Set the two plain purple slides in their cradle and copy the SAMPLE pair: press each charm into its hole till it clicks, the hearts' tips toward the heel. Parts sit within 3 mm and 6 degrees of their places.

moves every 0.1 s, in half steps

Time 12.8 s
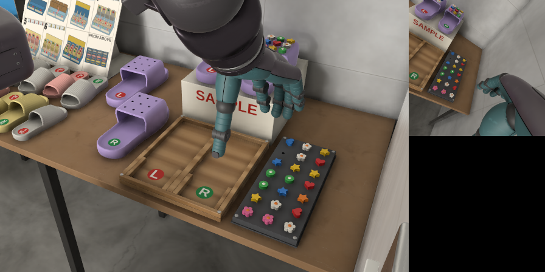C536 R517571356500600500562500579096t515488623i521606624m504606625r487607622l472604602e456446346

R499500501
B500497506
B502490521
B504481540
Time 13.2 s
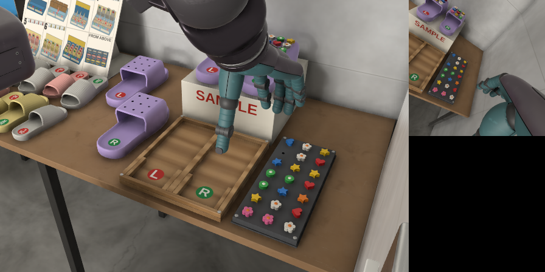C536 R518571360500600500559500581096t515488623i521606624m504606625r487607622l472604602e457446346

B505476552
R504500499 B504475553
B503480542
B502489524
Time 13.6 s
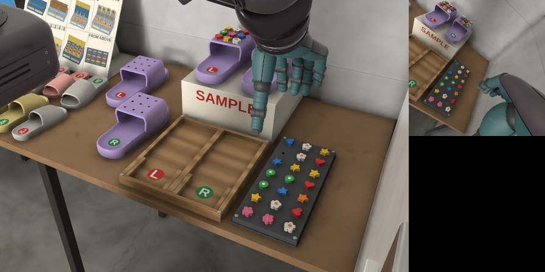C536 R527571369500600500548500588096t515488623i521606624m504606625r487607622l472604602e468446350

hold
hold
hold
hold
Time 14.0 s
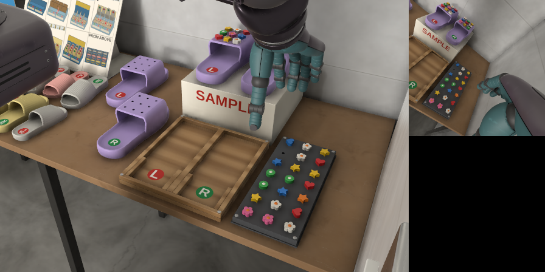C536 R527571371500600500547500588096t515488623i521606624m504606625r487607622l472604602e469446350

hold
hold
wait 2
R497502500
R497512500e500512500
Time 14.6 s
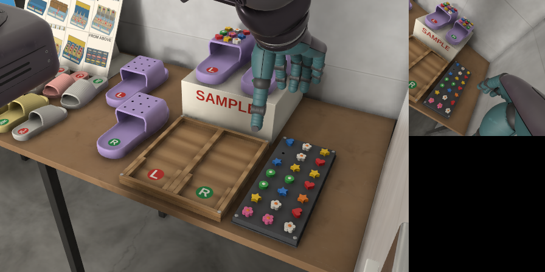C536 R527571371500600500547500588096t515488623i521606624m504606625r487607622l472604602e469446350

R499524501e500526500
R499538501e499540501
R499548501e500550500
R497560500e504558496
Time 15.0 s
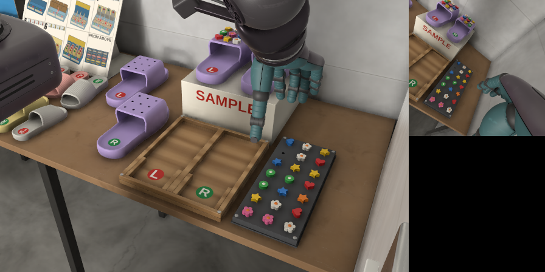C536 R527576371500600500547500588096t515488623i521606624m504606625r487607622l472604602e469452350

R497566500e507562493
R499562499e504560496
R500556500e501556499
R499554501e500554500
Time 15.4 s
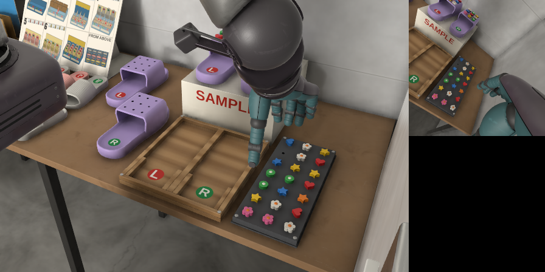C536 R527587371500600500547500588096t515488623i521606624m504606625r487607622l472604602e470462349

R499554501e500554500
R497556500e500556500
R497556500e500556500
R497552500e499554501
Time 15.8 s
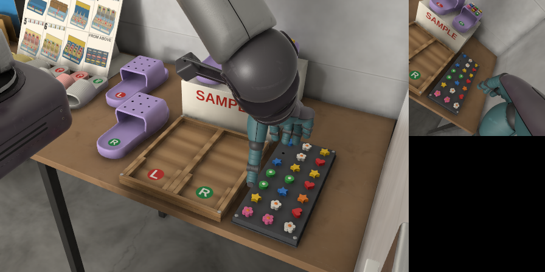C536 R527596371500600500547500588096t515488623i521606624m504606625r487607622l472604602e470471349

R497552500e499554501
R499552501e499554501
R499556501e501556499
R499554501e500554500
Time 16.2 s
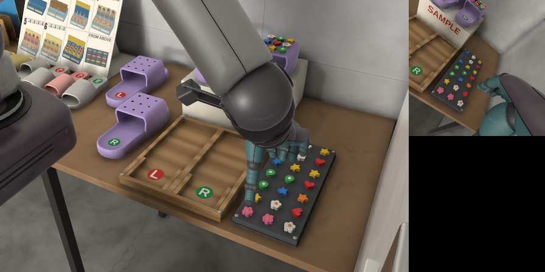C536 R527605371500600500547500588096t515488623i521606624m504606625r487607622l472604602e470480349

R497554500e500554500
R499552499e499554501
R497552500e499554501
R499552501e499554501
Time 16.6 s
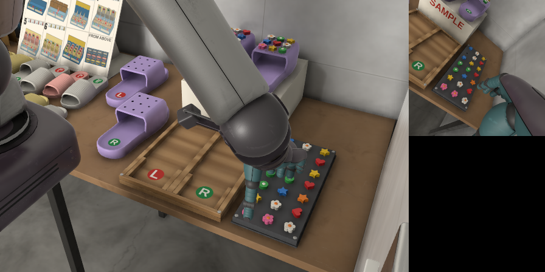C536 R527614371500600500547500588096t515488623i521606624m504606625r487607622l472604602e470489350

R499546501e496550504
R499536501e491544505
R500524500e493530504
hold
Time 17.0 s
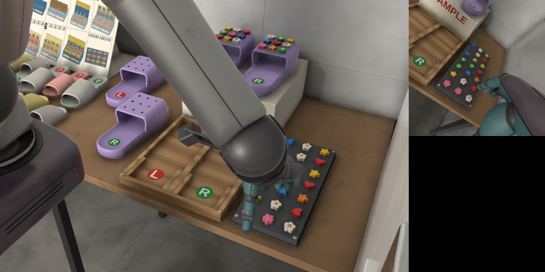C536 R527621371500600500547500588096t515488623i521606624m504606625r487607622l472604602e469496350

hold
hold
R497500500
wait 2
Rt500499500i500501500
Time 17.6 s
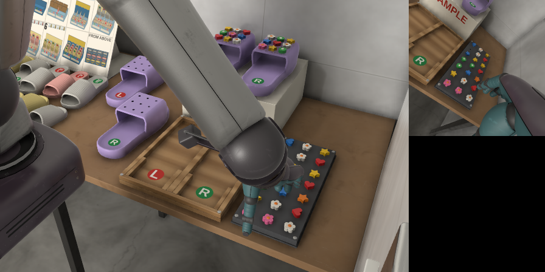C536 R527621371500600500547500588096t515488623i521606624m504606625r487607622l472604602e469497350

Rt500494498i500507497m500504498r500502499
Rt499486493i500511494m500512493r500508496l500504497
Rt500481488i500519488m500515490r500516490l499511492
Rt501482486i500519486m500516488r500518487l499515488
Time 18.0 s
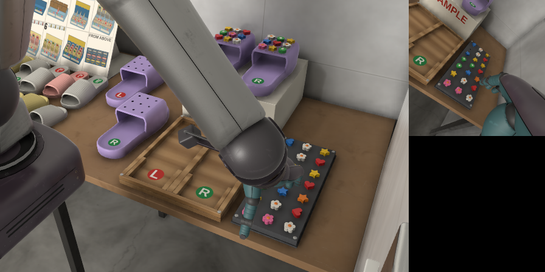C536 R527621371500600500547500588096t515472615i521619618m504619617r487618615l472610598e469497350

Rt500489489r500512490l498515486
Rt500495494i500508492m500509492r500507493
Rr500506495
Rl499504496
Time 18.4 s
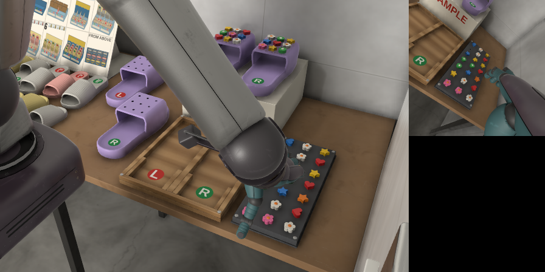C536 R527621371500600500547500588096t515464606i521630607m504630608r487629605l471620590e469497350

R493500510500496500500t500506506i500487510m500489509r500490509l501495505
R479502533500488500500t500512509i500487510r500488510
R461504561500476500500t500511509i500491507m500489509l501495505
R445506587500466500500i500496503
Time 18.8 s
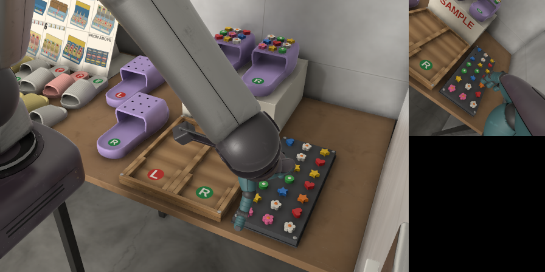C536 R524622377500600500540500592096t515475615i521618616m504618618r487619614l472615594e468497351

R436508604500458500500t500502502i500497502m500500499
R428510614500454500500t500494496i500499501m500500501
R425512619500454500500t500498498
R425512619500454500500t500501500m500499501
